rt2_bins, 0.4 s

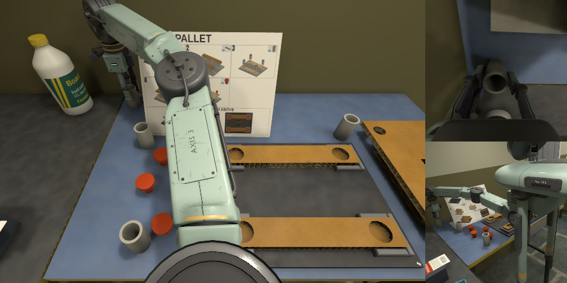R 845 288 66, 0 0 -100, -100 -1 0, 42. Base. Head 0 49. Camera 234 0 495, 66 0 -75, 0 -100 0

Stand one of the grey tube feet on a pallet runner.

0 100 128 160 128 128 128 173 128 128 128 128 128
